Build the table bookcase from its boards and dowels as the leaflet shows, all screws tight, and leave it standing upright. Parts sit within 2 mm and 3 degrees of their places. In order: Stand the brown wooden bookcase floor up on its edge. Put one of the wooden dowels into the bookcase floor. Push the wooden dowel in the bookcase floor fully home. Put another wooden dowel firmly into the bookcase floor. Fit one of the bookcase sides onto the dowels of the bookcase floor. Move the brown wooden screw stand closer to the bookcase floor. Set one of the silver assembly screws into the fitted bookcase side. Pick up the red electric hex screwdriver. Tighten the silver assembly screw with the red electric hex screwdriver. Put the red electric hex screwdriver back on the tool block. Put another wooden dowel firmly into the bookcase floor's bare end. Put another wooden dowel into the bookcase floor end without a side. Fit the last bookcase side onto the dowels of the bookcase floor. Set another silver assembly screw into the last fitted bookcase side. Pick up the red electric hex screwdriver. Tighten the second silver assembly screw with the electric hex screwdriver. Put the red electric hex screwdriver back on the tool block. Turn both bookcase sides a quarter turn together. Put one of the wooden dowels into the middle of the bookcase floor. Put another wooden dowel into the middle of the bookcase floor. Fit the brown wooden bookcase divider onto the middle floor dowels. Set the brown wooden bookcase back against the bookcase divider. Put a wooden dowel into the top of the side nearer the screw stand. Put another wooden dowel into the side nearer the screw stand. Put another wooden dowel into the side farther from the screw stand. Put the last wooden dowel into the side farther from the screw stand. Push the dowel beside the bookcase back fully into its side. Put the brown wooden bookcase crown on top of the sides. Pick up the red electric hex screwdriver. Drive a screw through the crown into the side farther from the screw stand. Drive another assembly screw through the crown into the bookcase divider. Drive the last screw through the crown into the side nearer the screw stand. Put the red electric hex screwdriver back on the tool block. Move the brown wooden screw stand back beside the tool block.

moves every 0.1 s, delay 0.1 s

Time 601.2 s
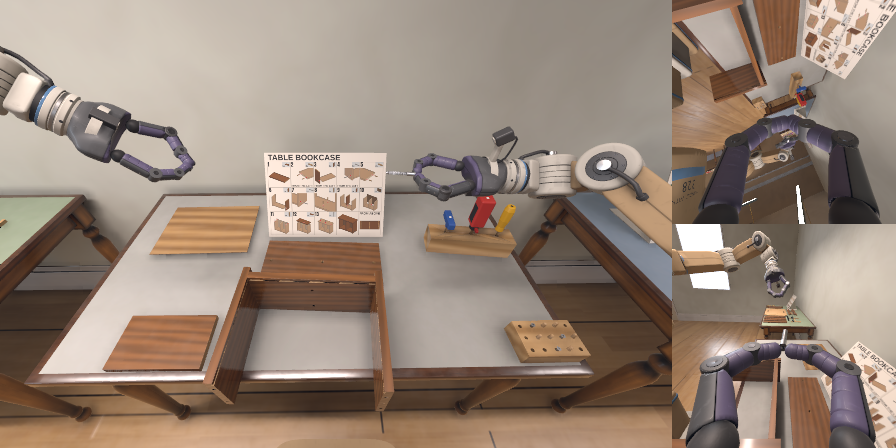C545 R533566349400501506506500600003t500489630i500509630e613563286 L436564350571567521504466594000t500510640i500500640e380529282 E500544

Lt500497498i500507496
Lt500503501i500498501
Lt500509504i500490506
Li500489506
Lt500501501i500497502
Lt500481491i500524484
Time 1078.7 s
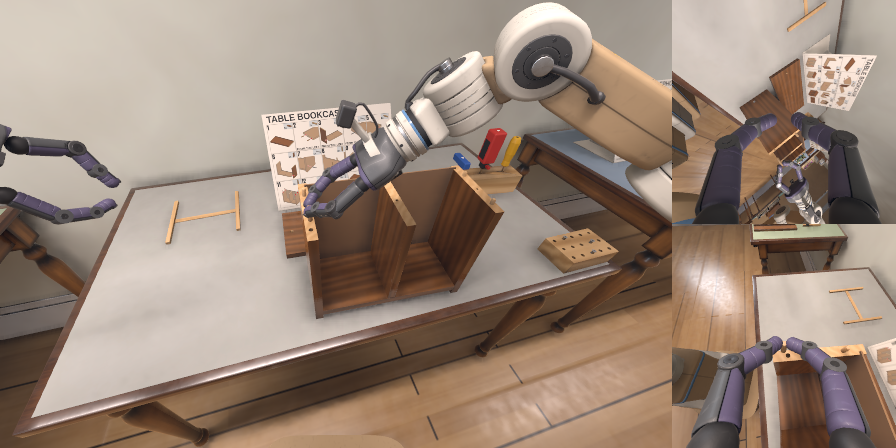C545 R491566328424564495492499600003t500490646i500510646e589535302 L418558326542574552500443582016t500516646i500484646e362533254 E500544

hold
hold
hold
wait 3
R500503498
R499507497500500501500
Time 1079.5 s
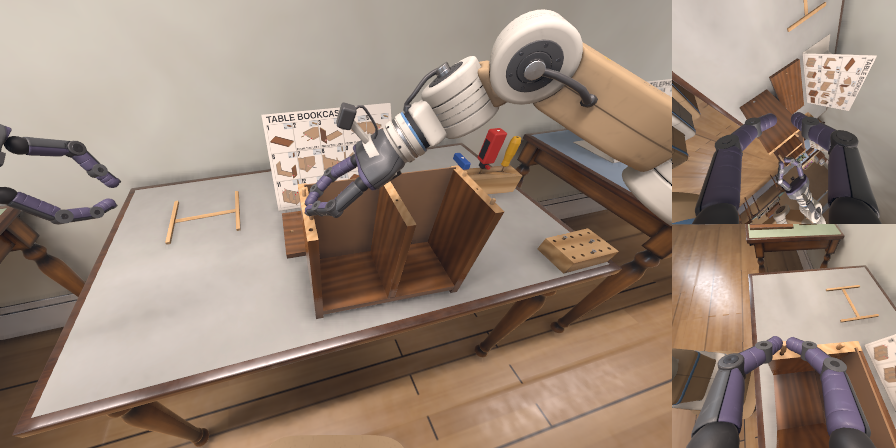C545 R492567329424564496493499600003t500490646i500510646e589535302 L418559326542574552500443582016t500516646i500484646e362533254 E500544

R499509497
R500508498500500501500
R501507498
R501504498
R501502499
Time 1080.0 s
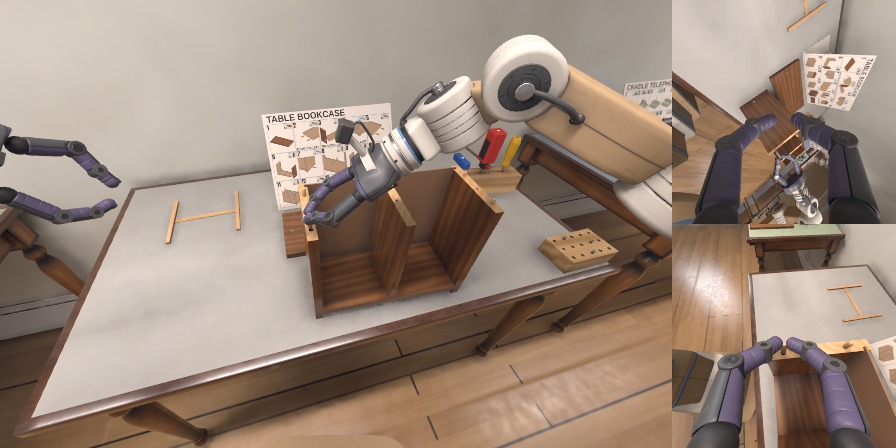C545 R491572328423563495493499600003t500490646i500510646e589539302 L418559326542574552500443582016t500516646i500484646e362533254 E500544

R501502499
hold
hold
hold
R501499498t500508497i500489496
R501500498t500508496
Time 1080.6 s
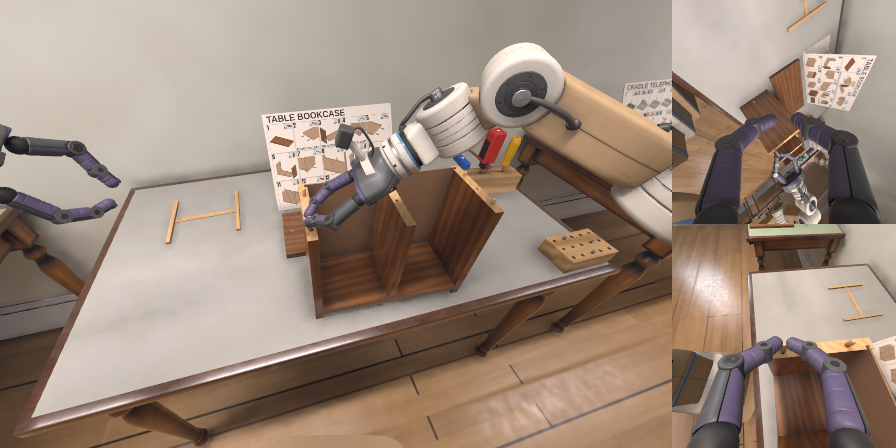C545 R491573329423563495493499600003t500490646i500510646e589540302 L418559326542574552500443582016t500516646i500484646e362533254 E500544

R502501498i500489495
Ri500488495
R501501499
hold
R501502498
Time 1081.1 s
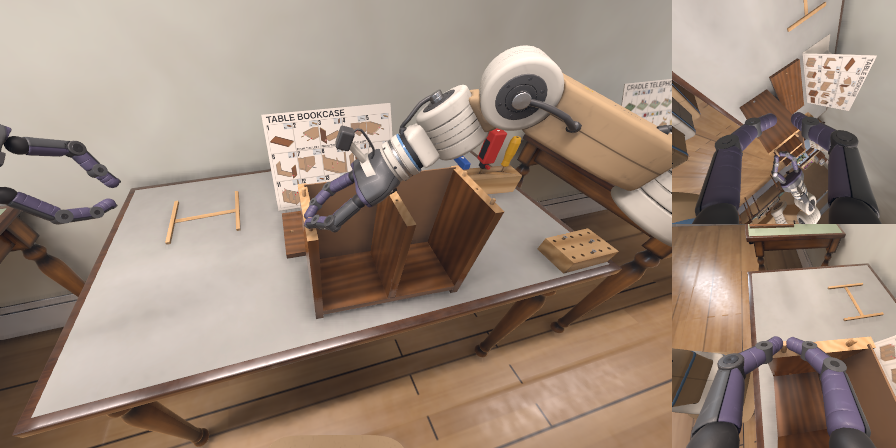C545 R491574329423563495493499600003t500491645i500510646e590540302 L418558326542574552500443582016t500516646i500484646e362533254 E500544

R501499499
R501498499
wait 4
Rt500505498i500492497
Rt500501499i500498499
Rt500498500i500502500
Rt500497500i500504500
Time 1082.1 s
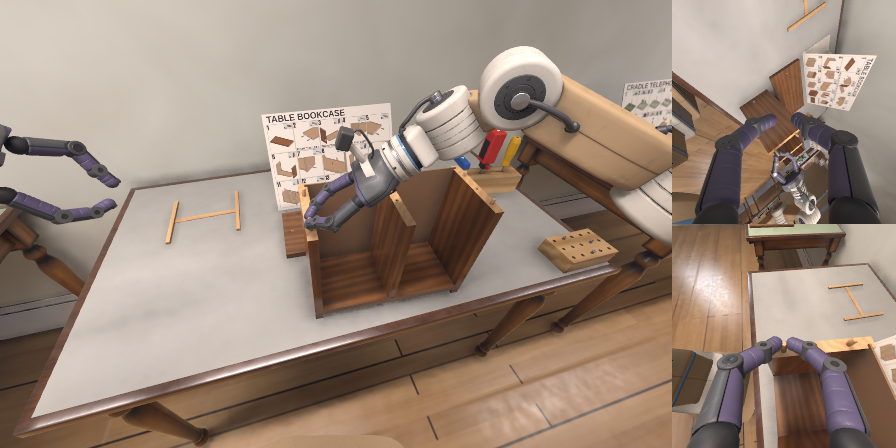C545 R491573329423563495493499600005t500489645i500511647e590540302 L418558326542574552500443582016t500516646i500484646e362533254 E500544

Rt500495500i500506500
Rt500495500
R501499498i500503500
hold
R501497499
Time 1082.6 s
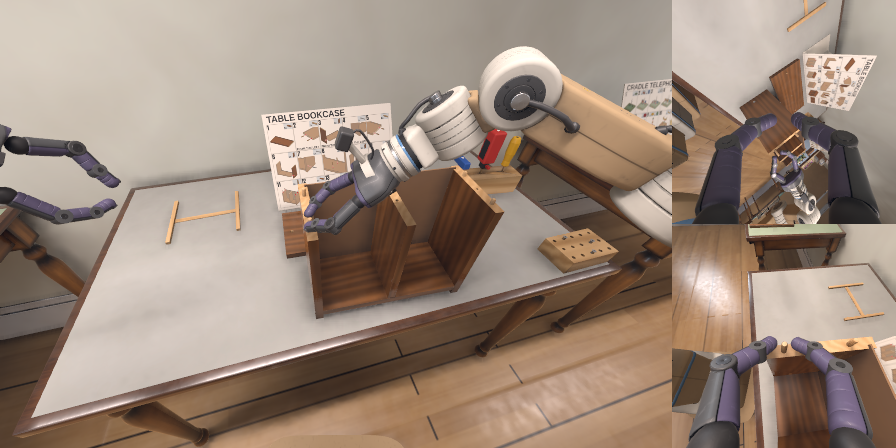C545 R491574328423563495493499600016t500484645i500516647e590540302 L418559326542574552500443582016t500516646i500484646e362533254 E500544

R501494499
R501492498
R501491498
R501493498
R501495499
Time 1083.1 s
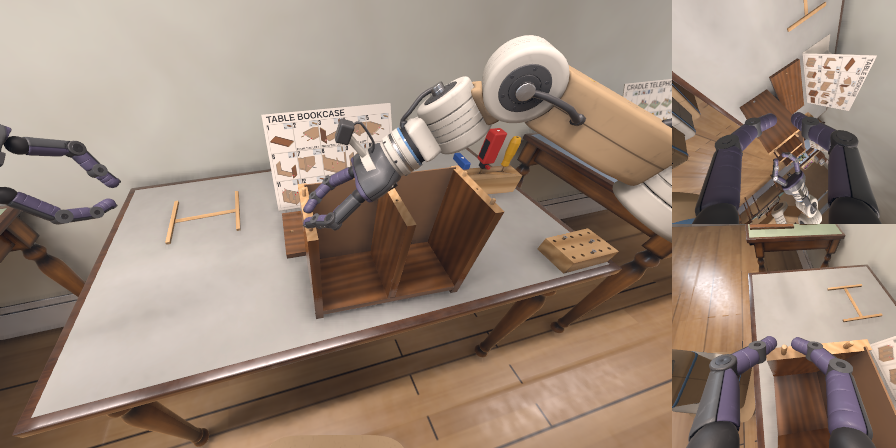C545 R491571328423563495493499600016t500484645i500516647e589539302 L418558326542574552500443582016t500516646i500484646e362533254 E500544

Rt500500501
hold
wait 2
R501495498
R501490498
R501485499
